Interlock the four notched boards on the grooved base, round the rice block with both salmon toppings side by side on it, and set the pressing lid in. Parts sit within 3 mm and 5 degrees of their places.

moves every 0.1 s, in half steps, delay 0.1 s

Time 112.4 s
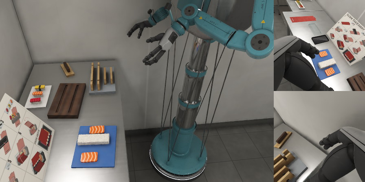C539 R497661592445562443444523579096t515488623i521606624m504606625e596587614 L512615461425560528511470595096t515512623i521394624m504394625e608591429

hold
R505506497500500498500
R528528488502496489500
R568562475503492479500e502492510
R617592464509486465500e502488516
R661608460513482456500e505484521
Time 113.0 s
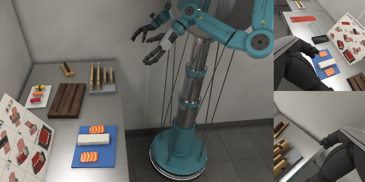C539 R507670589454568443443527578096t515488623i521606624m504606625e596587615 L512615461425560528511470595096t515512623i521394624m504394625e608591429

R690606468514476454500e503482524
R697588483517476455500e502482526
R680562497516476462500e501482524
R639540516514480472500e499484523
R581522521507486484500e497490515
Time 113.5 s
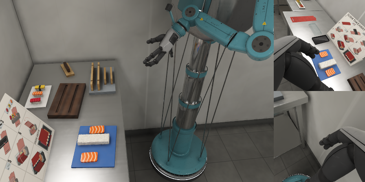C539 R554692582492585449441538571096t515488623i521606624m504606625e598583619 L513616459425559528512469594096t515512623i521394624m504394625e608591429

R532510526
R490502510498502500500 B500500500
hold
hold
R494502510498498500500
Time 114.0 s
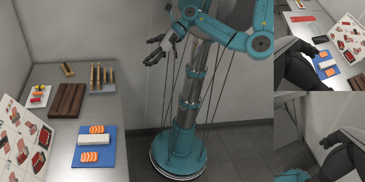C539 R558693582494586450441538572096t515488623i521606624m504606625e598582619 L512616460425559528512469594096t515512623i521394624m504394625e608591429

hold
R498502511500500500500
Re512498489
hold
R502502508498500500500e512498489
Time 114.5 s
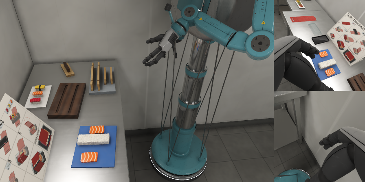C539 R557694582495586450441538571096t515488623i521606624m504606625e599582619 L512616461425560528511470595096t515512623i521394624m504394625e608591429

hold
hold
hold
hold
L499500496
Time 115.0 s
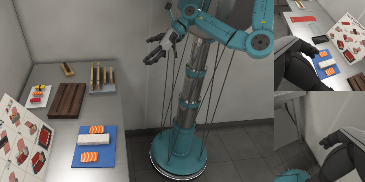C539 R558694583495586449441538571096t515488623i521606624m504606625e600582617 L512615461425560528511470595096t515512623i521394624m504394625e608591429

L504498491500496500500
L507496476500492500500e513502501
L510496455500486502500e525504503
L516496435500480502500e535504500
L524494415500472500500e543502501
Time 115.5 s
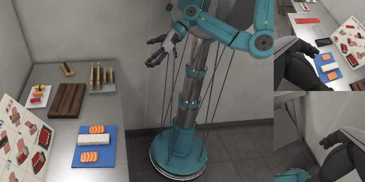C539 R558694583494586449441538571096t515488623i521606624m504606625e600582617 L514615454423559523505470595096t515512623i521394624m504394625e611591429

L535492398498468500500e549500501
L548488385496464501500e558498501
L562486373494462501500e564496500
L574480365490460500500e568490501
L586474362487458499500e568486501
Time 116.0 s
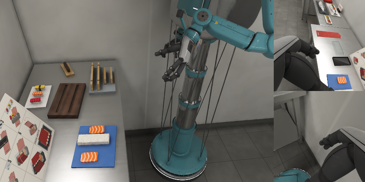C539 R558694583494586449441538571096t515488623i521606624m504606625e600582617 L526612425419559497476472593096t515512623i521394624m504394625e624591429

L595466364484458500500e566480502
L600458371481460498500e566478500
L602450381479462497500e562474501
L601444393479466497500e555472500
L594440407479470499500
